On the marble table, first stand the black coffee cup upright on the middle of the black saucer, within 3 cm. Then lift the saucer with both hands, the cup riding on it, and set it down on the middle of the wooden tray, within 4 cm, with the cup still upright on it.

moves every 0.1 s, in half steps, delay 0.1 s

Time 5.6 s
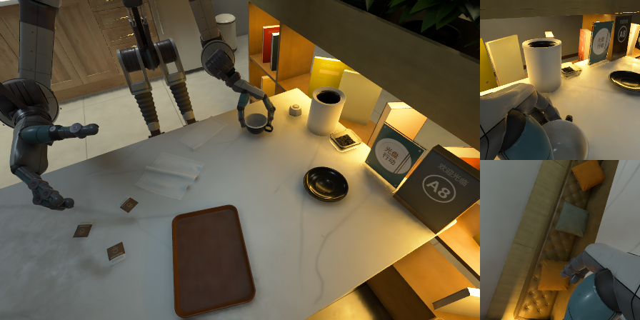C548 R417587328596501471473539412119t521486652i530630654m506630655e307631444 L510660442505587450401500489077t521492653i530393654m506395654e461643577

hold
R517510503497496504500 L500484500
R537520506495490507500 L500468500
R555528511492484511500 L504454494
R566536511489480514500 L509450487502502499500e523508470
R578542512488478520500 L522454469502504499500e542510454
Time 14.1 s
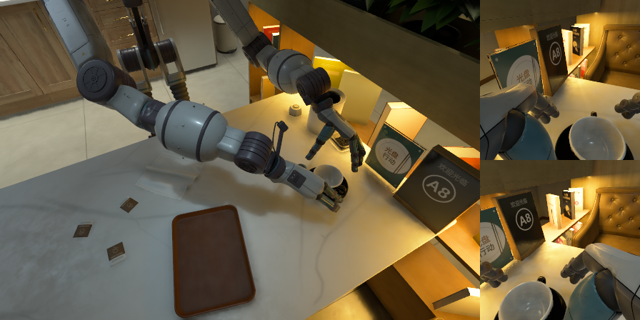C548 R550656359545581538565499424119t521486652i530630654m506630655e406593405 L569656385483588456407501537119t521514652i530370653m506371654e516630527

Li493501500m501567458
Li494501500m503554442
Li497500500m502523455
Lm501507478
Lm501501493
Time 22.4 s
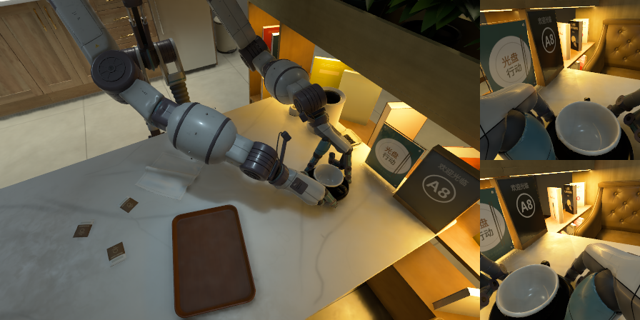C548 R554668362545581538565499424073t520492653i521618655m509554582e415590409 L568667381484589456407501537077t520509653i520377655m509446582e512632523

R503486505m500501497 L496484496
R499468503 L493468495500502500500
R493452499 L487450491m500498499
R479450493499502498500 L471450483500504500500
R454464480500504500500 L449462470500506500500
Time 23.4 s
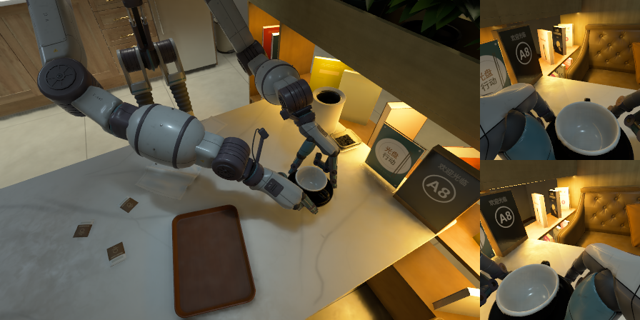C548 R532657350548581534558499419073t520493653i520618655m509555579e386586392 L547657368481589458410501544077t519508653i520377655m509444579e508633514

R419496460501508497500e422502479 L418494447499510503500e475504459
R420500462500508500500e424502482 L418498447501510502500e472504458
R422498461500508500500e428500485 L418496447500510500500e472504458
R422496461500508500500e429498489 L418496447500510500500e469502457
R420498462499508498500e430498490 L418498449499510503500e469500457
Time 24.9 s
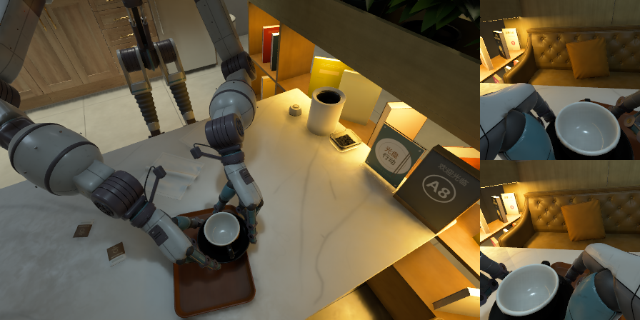C548 R468657315555581522538500407073t519493654i520618655m509555579e334582386 L487656329472589464423502564077t519508653i520378655m509444579e495627480

R460518478 L453516470499506503500e495486471
R475522486499504498500 L467520479499506503500
R487520493 L478518487
R496512500 L486512494
L492500497
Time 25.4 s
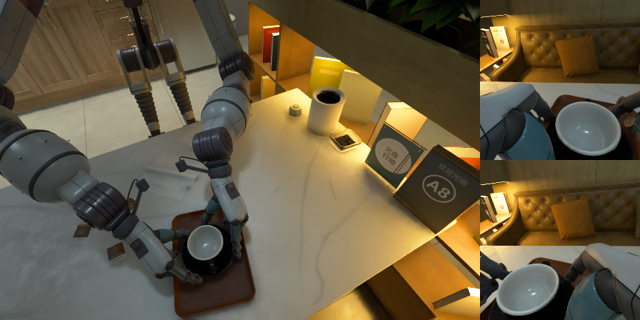C548 R461662311556580520535500406073t520494654i520618655m509555579e331584387 L480661324470589465425501566077t519508653i520378655m509444579e493625476

hold
Lt504491502
R506504504 L496502500
R509512504t502508502i503491502m500501499 L497510499
R509520504 L498518501
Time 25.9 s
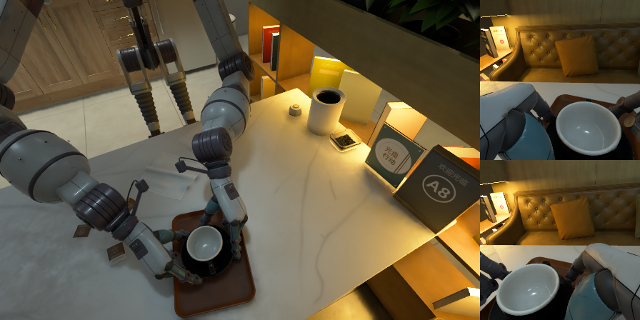C548 R461663311556580520535500406073t520494654i520618655m509555579e332584387 L480662324470589465425501566077t519508653i520378655m509444579e493625476

R509520504 L498520501
R507516505 L496518500
R506512504 L495512498
R506510504 L495508498
hold
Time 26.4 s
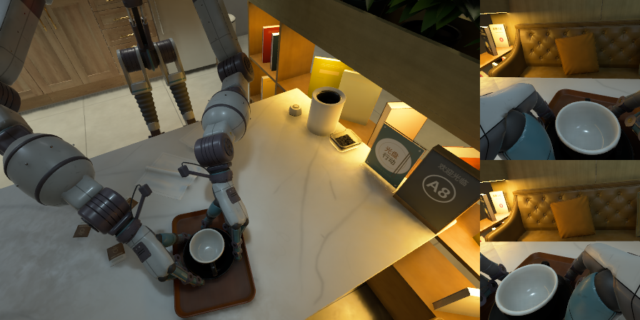C548 R461666311556580520535499406073t520493654i521618655m509556578e333586388 L480666325470589465425501566077t520508653i520378655m509444579e492626477

hold
R507500505t500504501i500495501 L496498500t501496501i501505501
R504494504t500501500i500499500 L496492500t500499500i500501500
R504492503t500499500i500501500 L498490501t500501500i500499500
R500494500t501499500 L502492504t500501500
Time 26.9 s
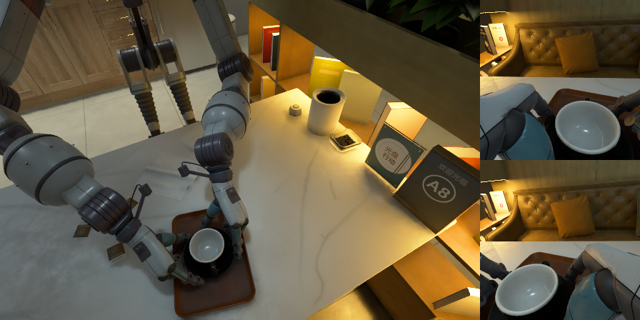C548 R461666311556580520535499406075t519492653i521619655m509556578e333586388 L480666325469589465425501567078t519509653i519376654m509444579e492626477

R496494500t501499500 L504496507t501501500i501500500
R490494498t501499500i500501501 L507496510t501501500i501500500
R486486494t501497499i500504500e488484495 L511486512t500504499i500496499
R481476489t501496499i501509498m500499506 L514476515t501504499i501495499m500501506
R480462483t501496499m500498509 L519462520m500500507
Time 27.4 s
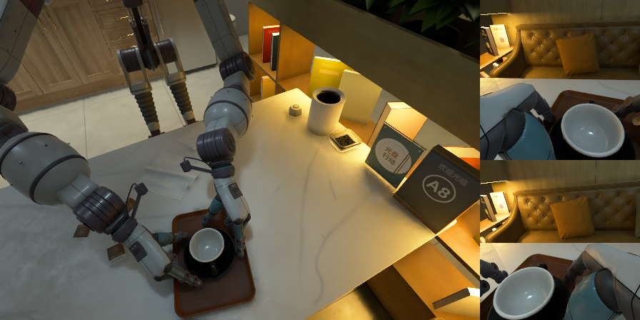C548 R458663310556580520535499406080t520489653i521624654m509556579e330583387 L482662327469588465426501567084t520512652i520372653m509444580e494626479

R480454479m500499510 L522456527m500500507e534496519
R479444468t501499500m500500507 L529444530t501501500i501499500m500500507e540492522
R478440460m500500506 L531440534m500501506
R481440458 L532440533m500501505
R481448462 L528448533m500501503
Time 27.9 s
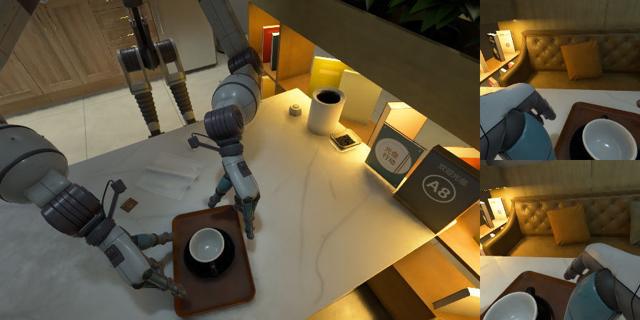C548 R453649301556580520535499406085t521487652i522629653m509554592e327577385 L490648336470588464425501567085t521514652i522371653m509445591e503625485

R484454468t500499500 L524456526
R486462473 L520464521
R494480483 L511480512
hold
R500500500
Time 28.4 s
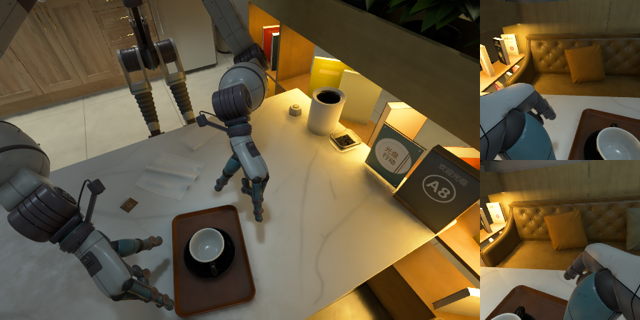C548 R450641296556580520535499406085t521486652i522629653m509554593e326574384 L494640340469588465426501567085t521514652i522371653m509446592e508624488

hold
hold
hold
hold
hold
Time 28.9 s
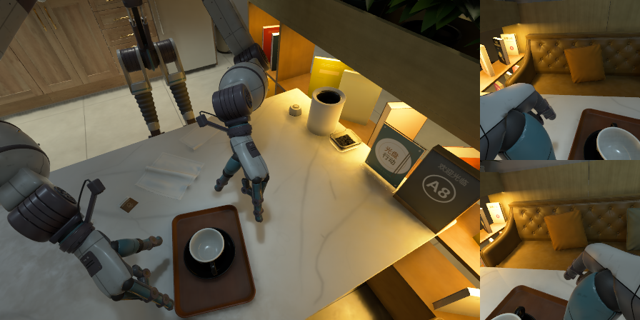C548 R450641296556580520535499406085t521486652i522629653m509554593e326574384 L494640340469588465426501567085t521514652i522371653m509446592e508624488

hold
hold
hold
hold
hold
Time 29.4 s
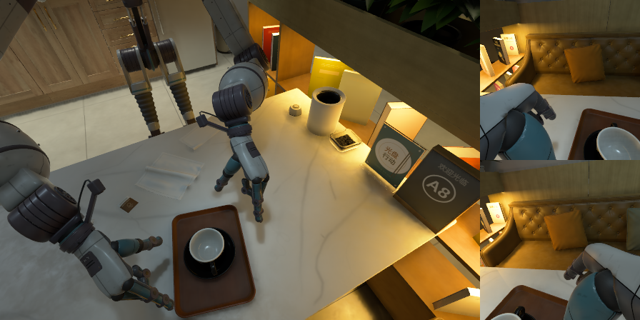C548 R450641296556580520535499406085t521486652i522629653m509554593e326574384 L494640340469588465426501567085t521514652i522371653m509446592e508624488

done
